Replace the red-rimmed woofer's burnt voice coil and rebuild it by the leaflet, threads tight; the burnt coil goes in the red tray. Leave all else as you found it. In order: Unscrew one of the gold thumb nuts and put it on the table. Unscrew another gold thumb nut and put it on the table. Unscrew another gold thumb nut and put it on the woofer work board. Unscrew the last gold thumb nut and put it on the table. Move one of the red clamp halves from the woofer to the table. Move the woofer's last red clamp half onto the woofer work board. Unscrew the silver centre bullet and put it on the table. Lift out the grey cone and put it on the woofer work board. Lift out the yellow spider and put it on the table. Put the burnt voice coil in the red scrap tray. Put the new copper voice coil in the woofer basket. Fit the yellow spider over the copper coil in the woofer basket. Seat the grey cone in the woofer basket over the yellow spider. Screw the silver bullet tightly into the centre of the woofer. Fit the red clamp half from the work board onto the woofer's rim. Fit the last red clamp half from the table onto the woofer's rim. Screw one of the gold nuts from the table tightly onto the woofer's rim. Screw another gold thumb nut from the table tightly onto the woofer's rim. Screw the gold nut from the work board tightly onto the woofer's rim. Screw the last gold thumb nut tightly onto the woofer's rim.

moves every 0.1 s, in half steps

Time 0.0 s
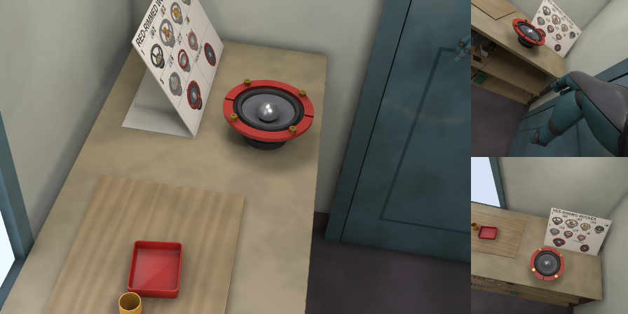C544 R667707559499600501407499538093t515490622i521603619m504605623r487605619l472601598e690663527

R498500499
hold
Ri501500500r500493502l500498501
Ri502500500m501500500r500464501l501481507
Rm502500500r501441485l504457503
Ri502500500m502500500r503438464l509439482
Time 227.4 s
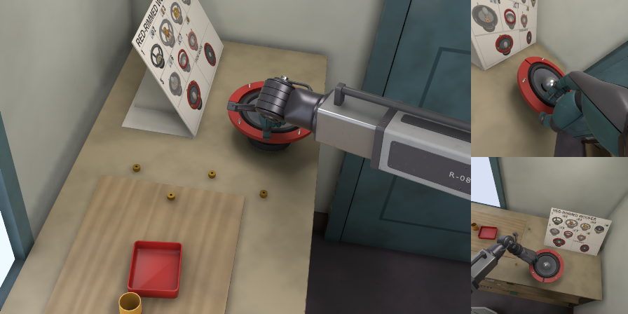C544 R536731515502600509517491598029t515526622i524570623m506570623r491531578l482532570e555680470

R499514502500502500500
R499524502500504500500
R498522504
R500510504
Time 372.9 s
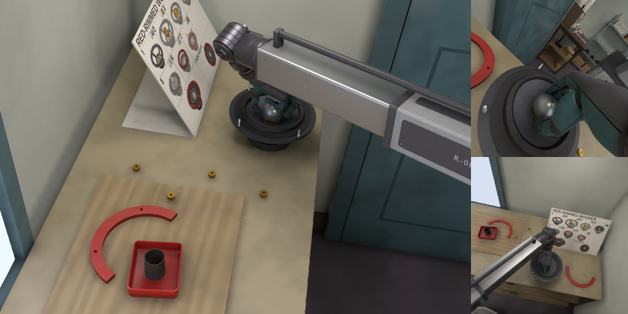C544 R542738541500600500600500497057t515511622i524584623m507583623r492529568l482531561e531685521

R499500502500468500500i499500500m499501500l500500505
R498500504500422500500t500501500i500499500r500501503l500501504
R499498502500396500500r500501503l500501502
R502498501500390500500r500501503l500501502
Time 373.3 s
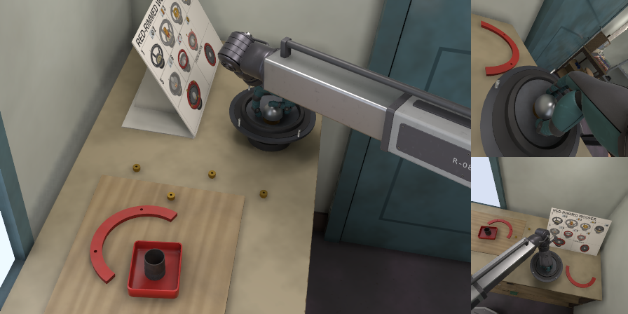C544 R541738542500600499590500543057t515512622i524583623m506583623r492530575l482532566e536685510

R502498501500388500500r500501503l500501502
R500498500500386500500l500500504
R500498500500388500500
R500500500501388503500
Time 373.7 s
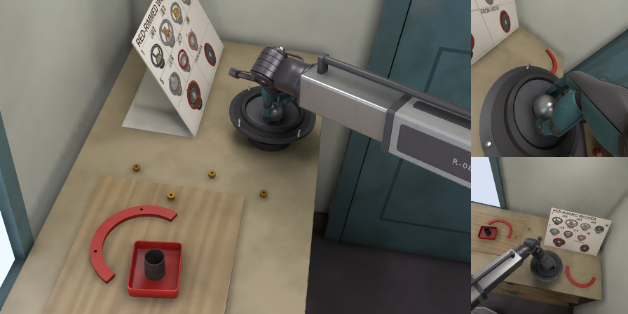C544 R541738542501600499529501596056t515512622i524583623m506583623r492531578l482532570e555684498

R501500498501388503500
R501500498501390503500
R500498500499392502500
R501498503499394502500
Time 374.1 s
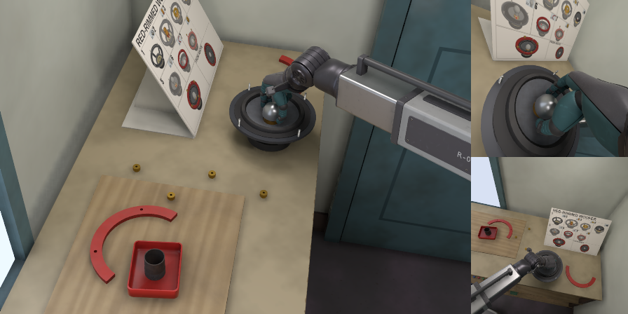C544 R541738541501600499458501591056t515512622i524583623m506583623r492531578l482532570e574683501

R501498503498396504500
R499500502498392504500
R498498504498390504500
R498498504498390504500
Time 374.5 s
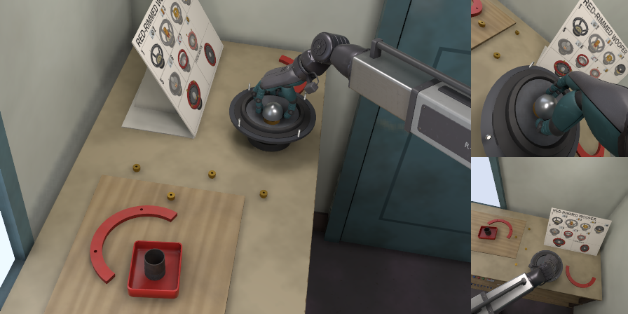C544 R542738542502600500406502534056t515512622i524583623m506583623r492531578l482532570e582684517

R499500502496388503500
R499500502496388500500
R499500502496388500500
R499502502496388500500
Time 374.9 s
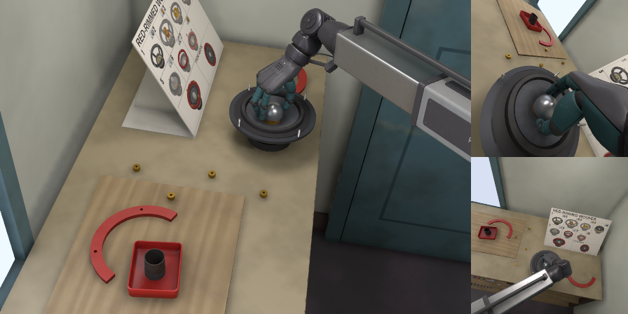C544 R541738542500600501417501444056t515512622i524583623m506583623r492531578l482532570e574684538

R499502502497390501500
R499500502498390499500
R499498502496412498500
R497498501496458498500
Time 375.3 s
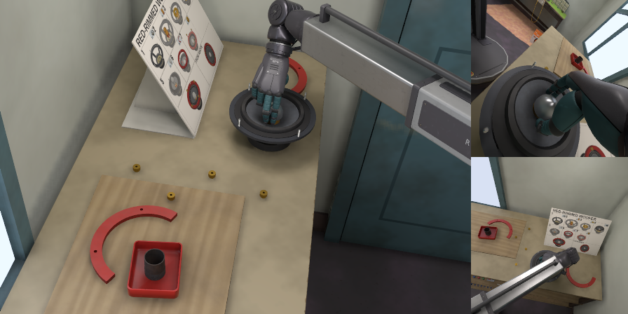C544 R541738542499600500479500402056t515512622i524583623m506583623r492531578l482532570e558685549

hold
hold
hold
Rt500503500i500499500m500497500
Rt500507500i500495500m500493500
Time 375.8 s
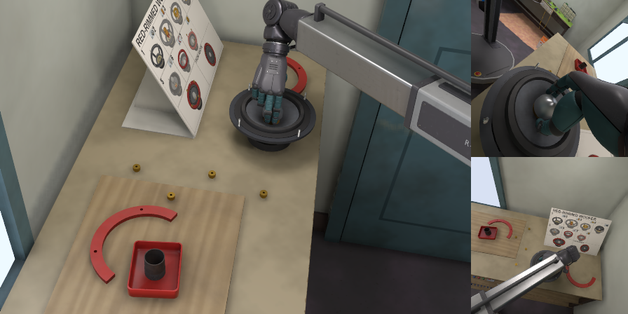C544 R541738542500600500483500401056t515512622i524583623m506583623r492531578l482532570e556685549

Rt500510500i500492500
Rt500503500i500491500m500495500
Rt500496500i500498500m501500500
Rt500502499i500496499m500497499r500500499
Rt501515497i499491499m500491498r500499496l501500497
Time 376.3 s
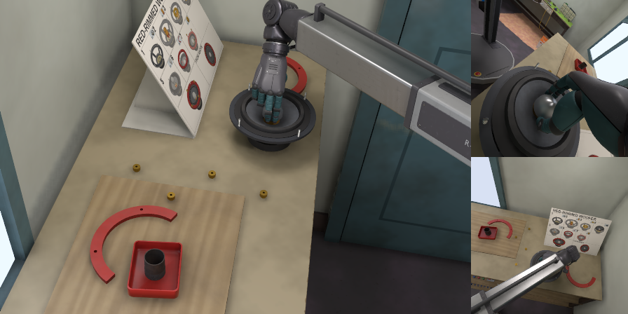C544 R541738542500600500483500401047t515515622i524577623m506578623r492531578l482532570e556685549

Rt502527493i498484498m499485496l502499496
Rt502527492i498483498m500485496r500499496
Rt502529491i498481497m500483495r500499496l502499496
R499500502501524498500m500483495r500499496l501499496
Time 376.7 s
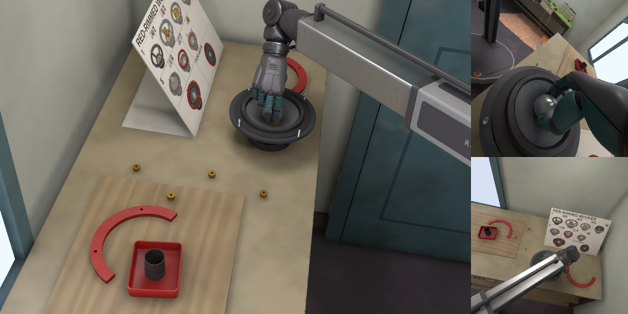C544 R541738542500600500483500401042t516518622i524575623m506576623r492530575l483531566e556685549

R498500499501568498500r500499496l501499496
R500500500502600501500r500499496l501499496
R500500500502610501500t502528492i498483497m499484496r500499496
R500500500502610501500t502525493i498484497m499485496r500499496l500500498
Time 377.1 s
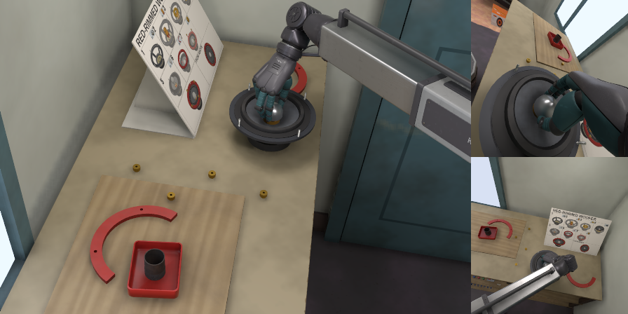C544 R541738542501600500428500431042t515518622i524575623m506575623r492529570l484530561e571684542

R500500500502612501500t502523494i498486498m500487497r500499496l500501498
R500500500502612501500t502520495i498487498m500489497r500499496
R500500500502612501500t502518495i498489498m500490497r500500496l500501499
R500500500503612499500t502517496m500490498l500501499
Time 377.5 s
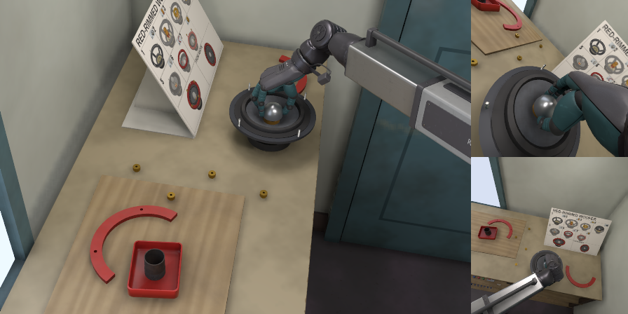C544 R541738542500600499400501508043t515517622i524574623m506575623r492528567l483530558e582684523

R500500500503610499500t502517496m500491498r500500497
R500500500504610500500t502524494i499486498m500487497r500501497
R501498498504604500500t503529491i498483497m499484495
R501498498504602497500t503530491i498482497
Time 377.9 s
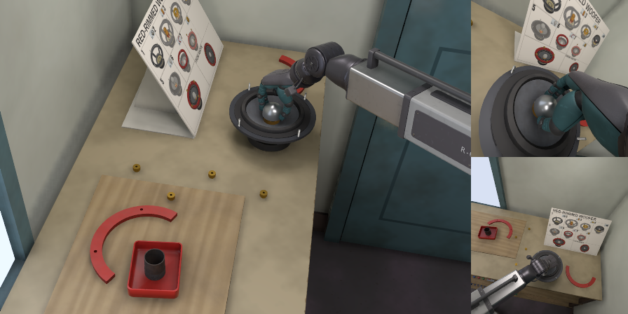C544 R541738542500600499436501577042t515518622i524575623m506576623r492529564l483531557e577684504

R500500500504608497500
R500500500504612497500
R500500500503612499500
R499500502501612498500t502527492i498483497m500485496l501500500
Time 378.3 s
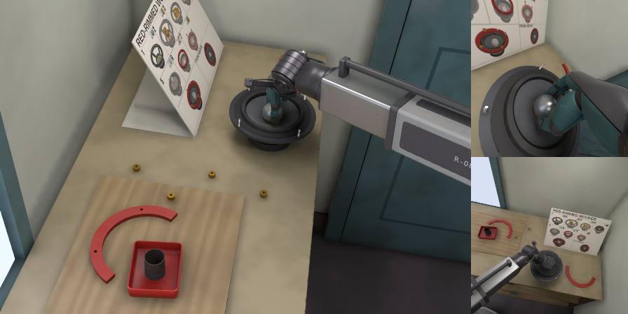C544 R541738542499600499513501599042t515518622i524575623m505575623r492529564l483531557e560684497

R499500502501612498500t502525493i498484497m501486496
R498500499502612496500t502524494i498486498m501488497
R498500499500610496500t503522494i498487498
R497500501499610497500t503521495i498488498m500489497
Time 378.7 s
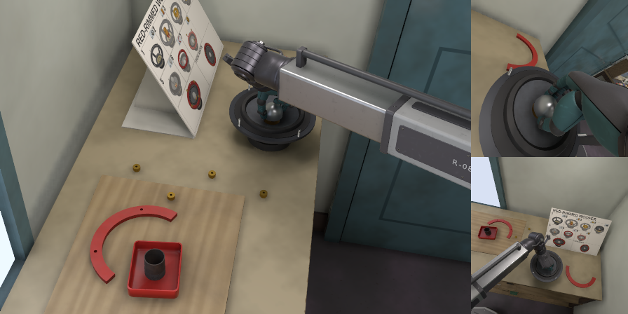C544 R542738542499600500582500557042t514517622i525574623m507576623r493529564l483531556e540685506

R497502501498610499500t503519495i498488498
R497500501499592497500t502512498i499493499m500493498
R497500501499550497500t500502500i500499500m500499500r500500499
R497500501498516499500t500499500i500501500m500501500r500500501
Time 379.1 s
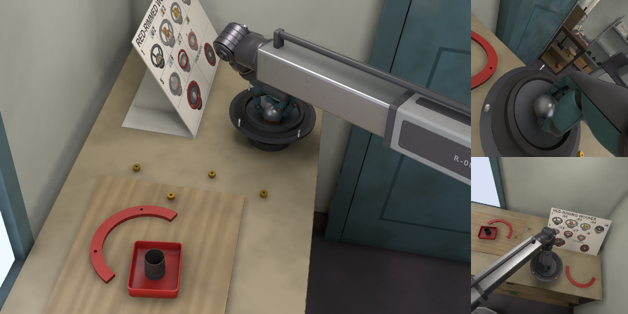C544 R541738542500600501600500498044t514517622i525575623m507577623r493529564l483531556e531685521

Rr499500500
Rt501499500r499500500
Rt501499500i500501500m500500499r500500499
Rt501496500i500503500m500503500
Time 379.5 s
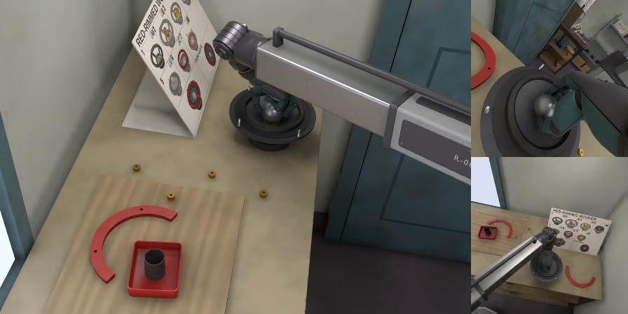C544 R541738542500600500600500496047t514516622i525577623m507579623r492529565l483531556e531685522

Rt501494500i499509500m500507500r500500503l500500502
Rt500496500i499507500l499500508
R500500500i499504500m500503500r499501509l500500506
R500500500500482500500i500499500m499499500l500501509
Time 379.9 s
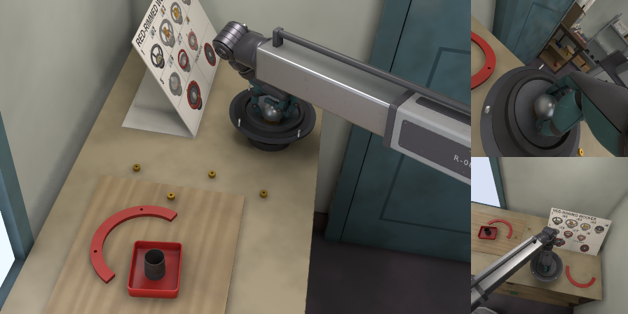C544 R541738542500600500600500498058t514511622i524584623m507585623r492529571l482531562e531685522

R500500500500440500500t500501500l500501505
R500500500500406500500r500501503l499502504
R501498498500392500500r500501503l500501502
R501498498500388500500l500501502
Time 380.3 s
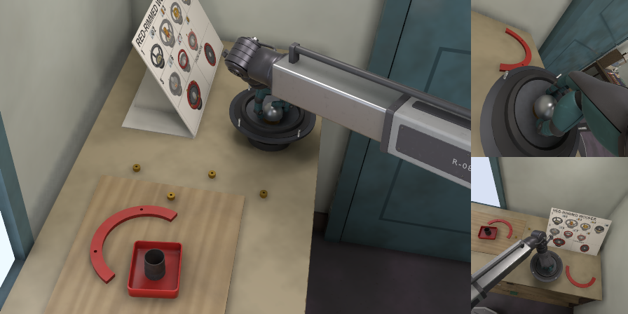C544 R541738542500600499578501563056t514512622i524583623m506583623r492531576l482532567e539685507

R500498500500390500500r499501503l500500504
R500500500502388501500
R500500500501390503500
R500500500499390502500
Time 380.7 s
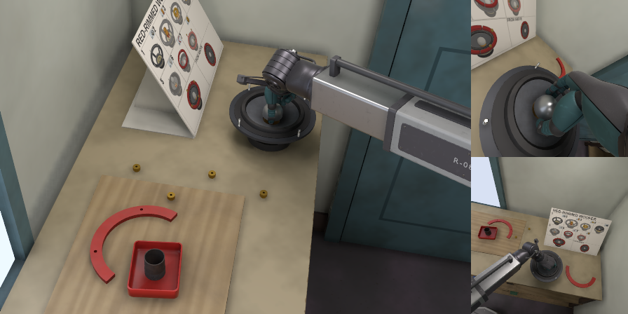C544 R541738542501600499517501599056t515512622i524583623m506583623r491531578l482532570e558684497

R500500500499388502500
R500498500501390503500
R502498501501394503500
R502500501498398504500
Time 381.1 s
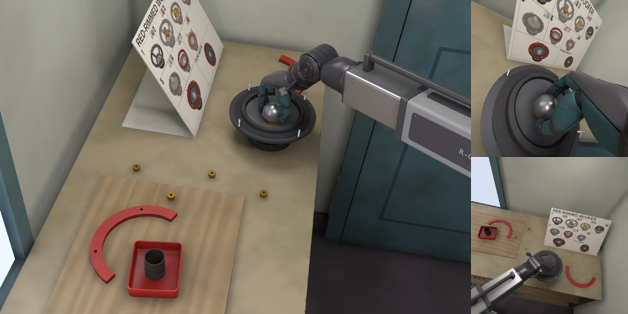C544 R541738542502600500440501580056t515512622i524583623m506583623r491531579l482532570e576684502

R499500502498394504500
R499498502498390504500
R499498502496388503500
R498500504496388503500
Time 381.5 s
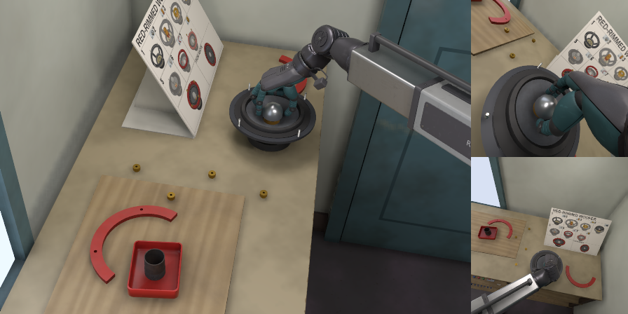C544 R542738542501600501401501511056t515512622i524583623m506583623r491531579l482532570e582684521

R496500503496390503500
R499500502496388500500
R499500502496388500500
R499500502496390500500
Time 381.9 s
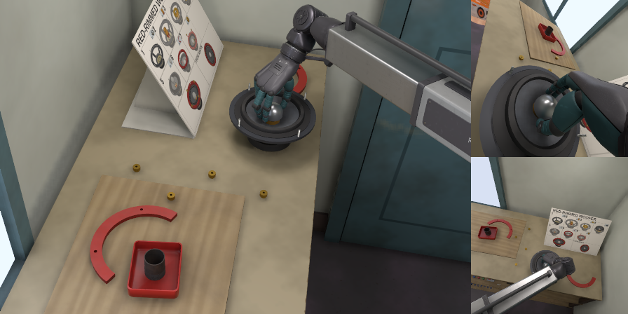C544 R541738542500600501425501434056t515512622i524583623m506583623r491531579l482532570e572684541

R499500502496388498500
R499500502496400498500
R497500501496440498500
R497498501499480497500
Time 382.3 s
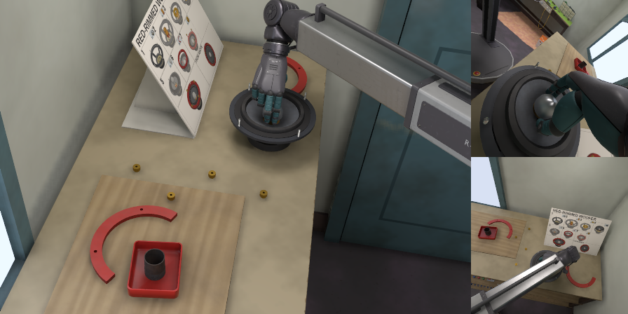C544 R541738542500600500483500401056t515512622i524583623m506583623r491531579l482532570e557685549

R498498499
hold
Rt500502500i500501500m500497500
Rt500505500i500497500m500495500
Ri500494500m500495500
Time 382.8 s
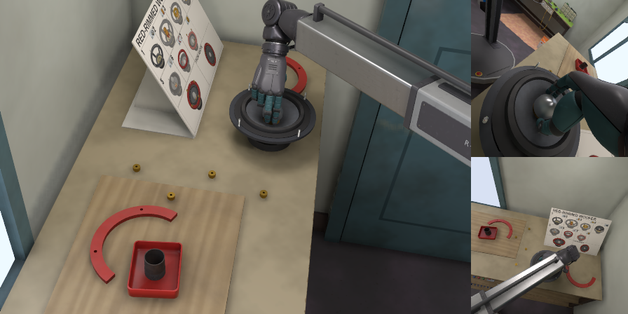C544 R541738542500600500484500401053t515514622i524583623m506581623r491531579l482532570e556685549

Ri500491500m500494500
Ri500492500m500494500
Ri499504500
Rt501505499i499493499m500496499r500500498l501500500
Rt502517496i498487498m500491497r501499496l501499497
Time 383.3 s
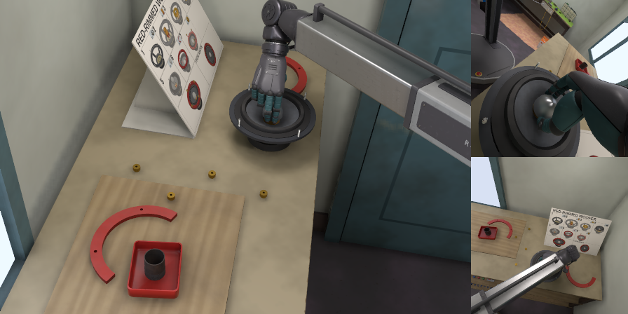C544 R541738542500600500484500401045t515517622i524577623m506576624r491531578l482532570e556685549

Rt503527492i499481497m500486495l502499496
Rt503528492i498482497m500485495r500499496
R499500502500510500500t503529491i498481497m500484495r500499496l502500496
R500500500500550500500r500499496l501499496
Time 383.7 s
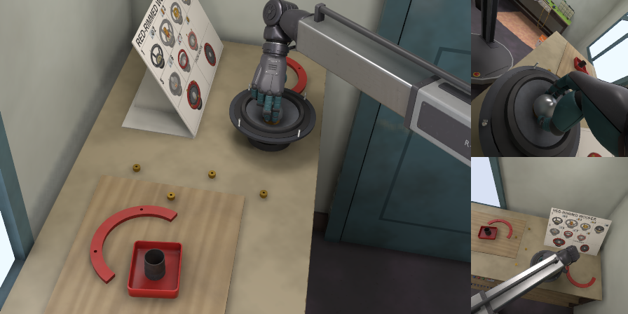C544 R541738542501600500481500402042t515518622i524576623m506575623r492530574l483531566e556685549

R500500500502590501500i498480497r500499496
R500500500502608501500r500499496l501499496
R500500500502612501500t503527492i497482497r500499496l501500496
R500500500502612501500t503523493i497485497m500487496r500499496
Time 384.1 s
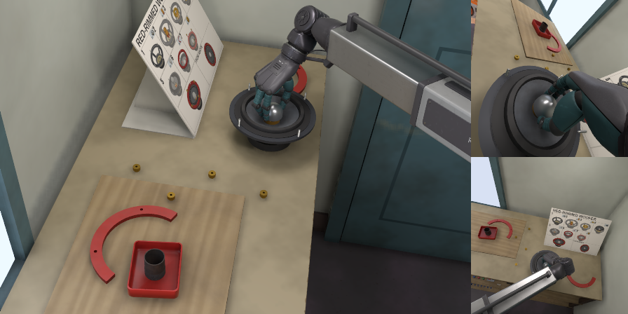C544 R541738542501600500414501449042t515518622i525575623m506575623r492529569l484530560e573684540

R500500500502612501500t502519495i498487498m500490497r500499496l500500498
R500500500502612501500t502515497i499489499m500492498r500499496l500500498
R501500498502612501500r500500496
R501500498504610502500t502518496i498489498m500491498l500501499
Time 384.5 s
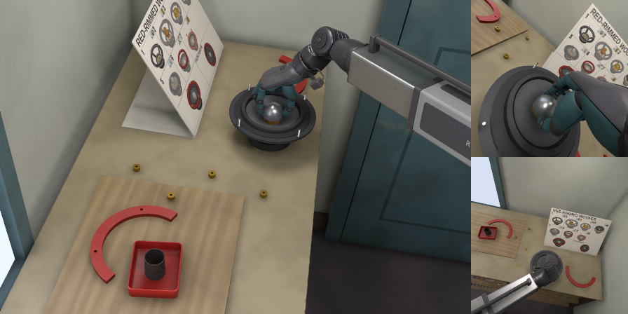C544 R541738542501600499405501530043t514517622i525575624m506575623r492528566l483530557e582684520

R501500498504610500500t503516497i498489498
R501500498503606499500t503515497m500492498r500501497
R501500498503604499500t503521495i498486498m499489497
R499500497503608499500t504529491i497482497m499485495
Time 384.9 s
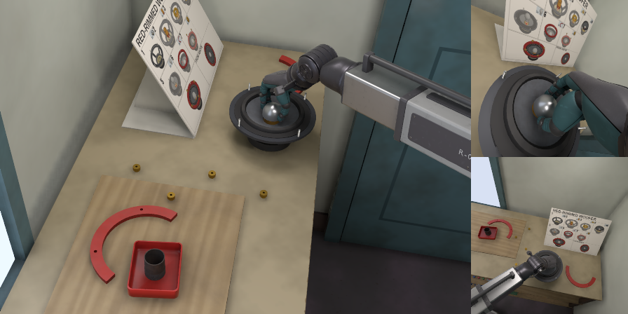C544 R542738542500600499446501584043t515517622i525575623m506575623r492529564l483531557e575684502

R498500499504610497500t504530491i497481497m499484495
R498500499504612497500
R498500499504612497500
R497500501501612498500t503527492i498482497m500486496
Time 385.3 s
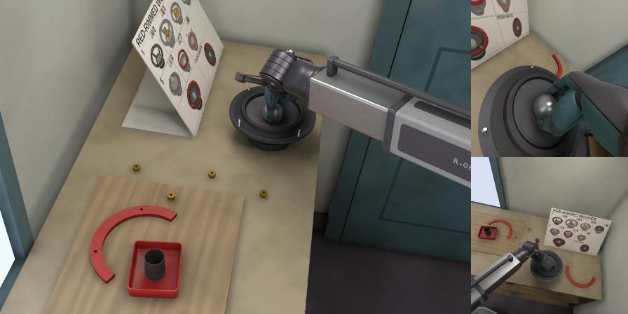C544 R542738542499600500535501594042t515518622i524575623m505574623r492529564l483531556e557684497

R497500501501610498500t503524493i498484497m501487496
R497500501501612498500t503521495i498486498m501489497
R497502501499612497500t503519496i498487498m500490498
R496502500499610497500t503518496i498488498m500491498
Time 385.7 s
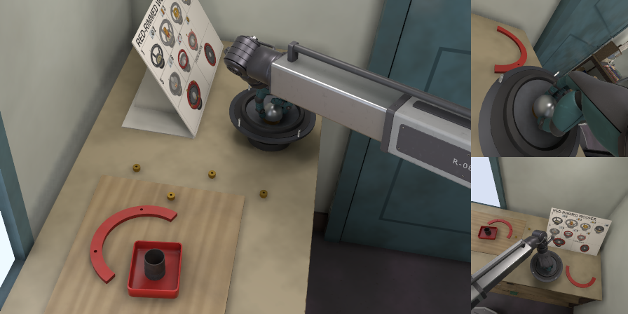C544 R542738542499600500593501537042t514517622i524575623m506575623r492529564l483531556e538685509

R496502500499606497500t503514497i499490499m500492498
R497500501499570497500t501505499i500496500m500497499r500500499
R497500501499526497500t500499500i500499500m500500499r500500501l499500500
R497500501498506499500i499500500r499500500l499500500
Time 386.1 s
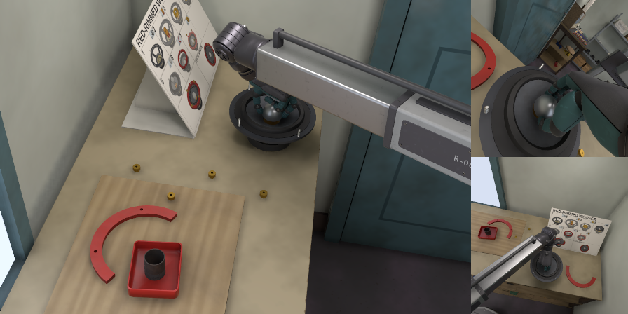C544 R541738542500600501600500496045t514517622i525577623m506577623r492529564l482531556e531685521

Rt500499500i499500500m501500500r500500499l501500500
Rt500499500i499500500r500500499l501500500
Rt501497500i500502500m500502500
Rt501494500i500507499m500505499r500500503l500500503
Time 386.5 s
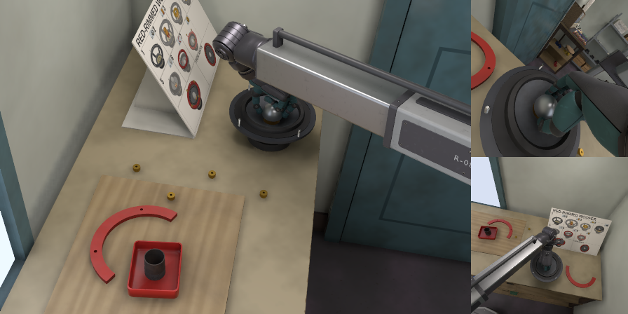C544 R541738542500600500600500496049t514515622i524579623m506579623r492529564l483531556e531685522

Rt501495500i500508499m500507499r499501506l500500504
Rt501498501i500505500m500505500l500500509
R500500500500494500500t501501500i500501500m500501500r500499506l500500508
R500500500500458500500i500498500r500500506l500501508
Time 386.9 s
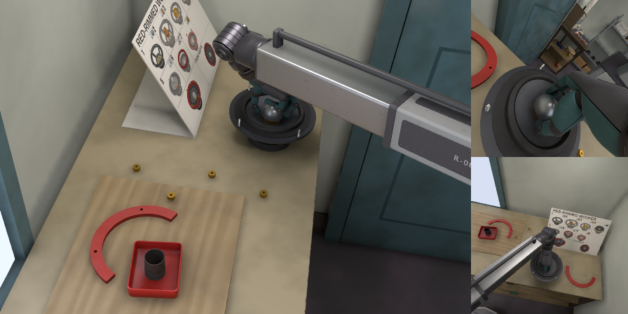C544 R541738542500600500600500502058t515511622i524585623m506584623r492529572l482531564e531685521

R500500500500416500500m500499500r500500505
R500500500500394500500l500502504
R502500501500390500500r499501502l500501502
R501498498500390500500l500501502
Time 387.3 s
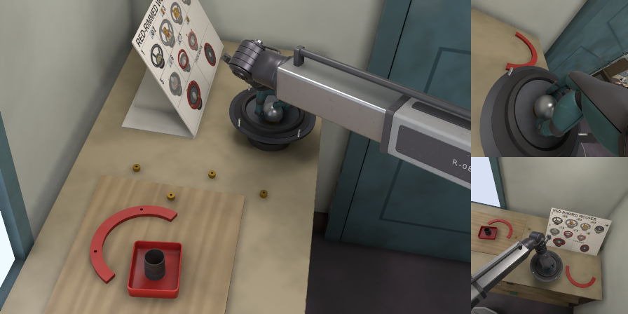C544 R541738542500600499577501563056t515512622i524583623m506583623r492530577l482532569e541685505

R501498498500388500500r500501501
R500500500502388501500r500501501
R500500500501388503500l500500501
R501500498499388502500
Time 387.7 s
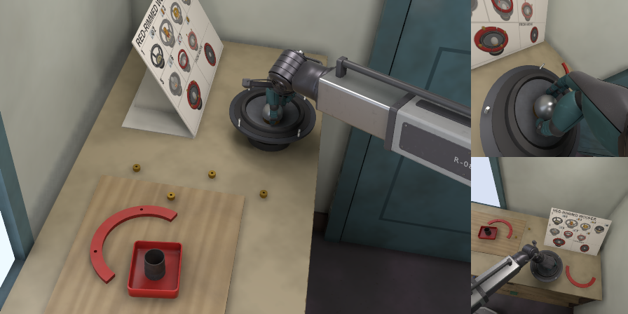C544 R541738542501600499493501600056t515512622i524583623m506583623r491531578l482532570e561684497

R500498500499390502500l500500501
R499498502501394503500
R501498503500398504500
R501500503498396504500
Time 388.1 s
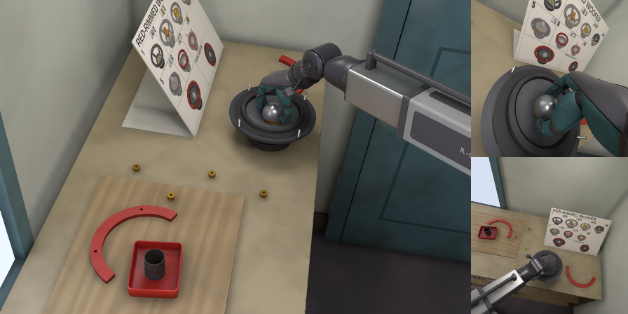C544 R541738542502600500431501573056t515512622i524583623m506583623r491531578l482532570e577684504

R501500503498390504500
R499498502498390504500
R499498502496388503500
R499500502497388501500
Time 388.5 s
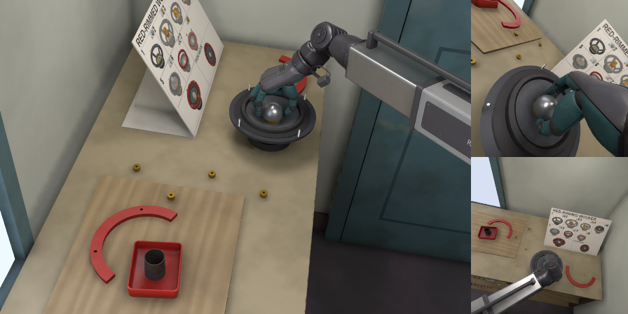C544 R541738542501600501401501488056t515512622i524583623m506583623r491531578l482532570e581684524

R499500502497388501500
R499500502496388500500
R499500502496388500500
R499502502496390498500
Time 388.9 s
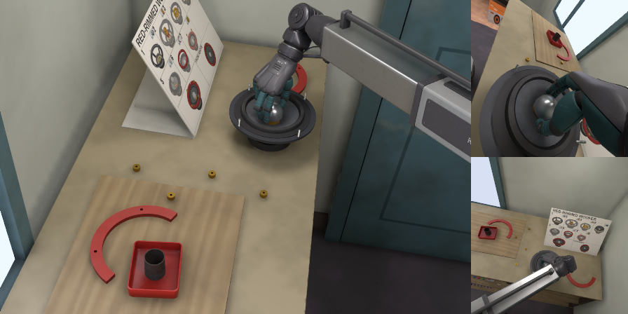C544 R542738542500600501442501418056t515512622i524583623m506583623r491531578l481532570e570685543

R499502502496390498500
R497500501496422498500
R497498501496466498500
hold
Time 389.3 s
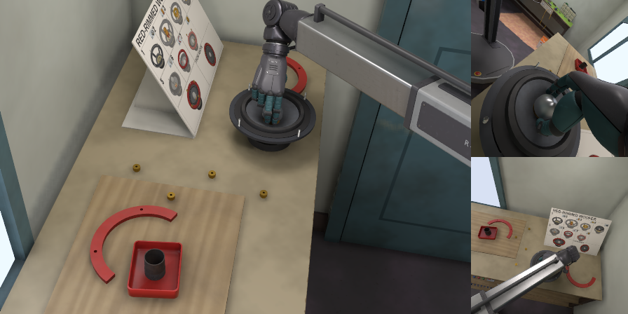C544 R541738542500600500483500401056t515512622i524583623m506583623r491531578l481532570e556685549

hold
R498500499501500498500t500499500i500497500
Rt500503500i500494500m500496500
Rt500506500i500493500m500493500
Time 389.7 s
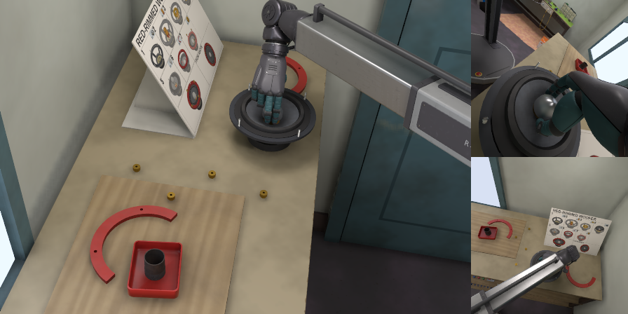C544 R541738542500600500484500401054t515512622i524581623m506583623r491531578l481532570e556685549

Rt500510500i500494500m500495500
Ri500495500m500495500
Rt500496500i499500500m500495500
Rt500505499i499496500m500496499r500500498l501500500
Rt501517496i499490499m500491498r500499496l501499497
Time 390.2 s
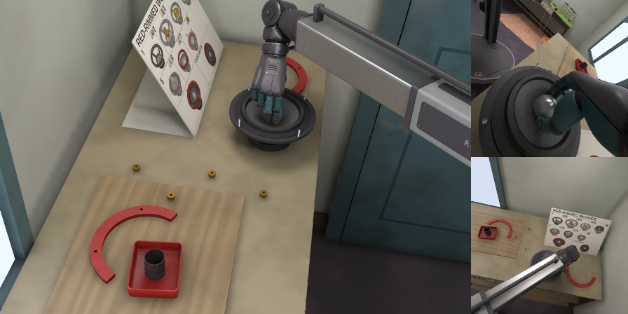C544 R541738542500600500484500401045t515516622i523576623m506576623r491531578l482532570e556685549

Rt502529492i499484498m500486496l502499496
R499500502500532500500m500485496r500499496
R500500500502578501500t502529491i498482497m499483495r500499496l502500496
R500500500502604501500m499482495r500499496l501500496
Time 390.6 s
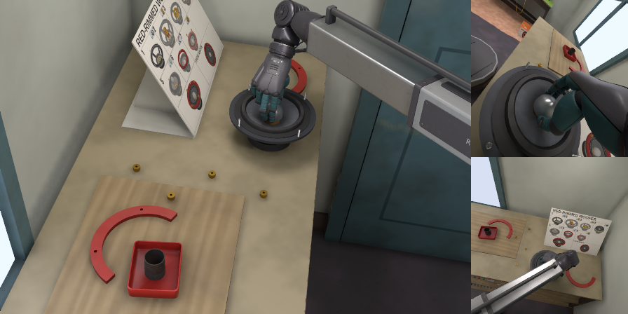C544 R541738542501600500448500414042t515518622i524575623m506576623r492530574l483531565e562685547

R500500500502612501500r500499496
R498500499502610501500r500499496l501499496
R500500500502612501500m499484495r500499496l501500496
R500500500502612501500t503528491i498484497r500499496l501500496
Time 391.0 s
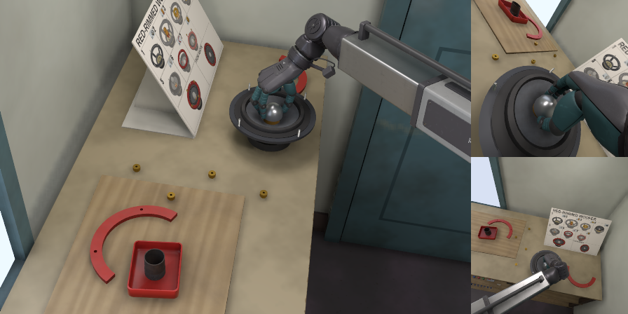C544 R541738542501600499402501480042t515518622i524575623m506575623r492529569l484531560e579684532

R500500500502612501500t503527492i498485497m500485496r500499496
R500500500503612499500t503526493m500486496r500500496l500500498
R500500500503612499500i499486498r500500496
R501500498504608500500
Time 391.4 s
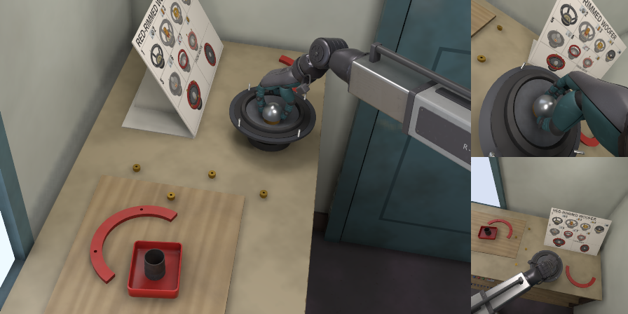C544 R541738542500600498420501560042t515518622i524575623m506575623r492528566l483531557e581684511

R501500498504604500500r500500497
R498500499503602499500
R498500499504604497500t502523494
R500500500504608497500t502522494i498486498m500487496
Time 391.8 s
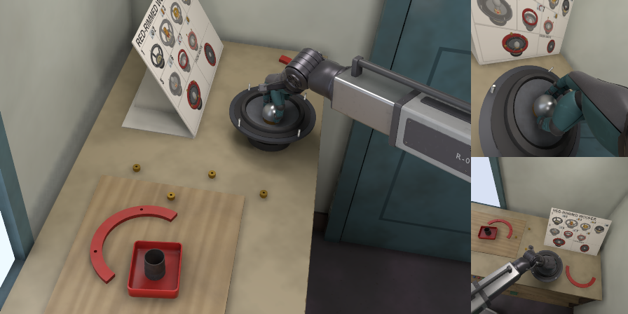C544 R541738542499600499484501599042t516518622i524575623m506576623r492528565l483531556e569684498

R500500500504610497500
R498500499502610496500i498487498
R497500501501612498500t502523494i498486498r500501498
R497500501501612498500t502524493i498485497m499486496
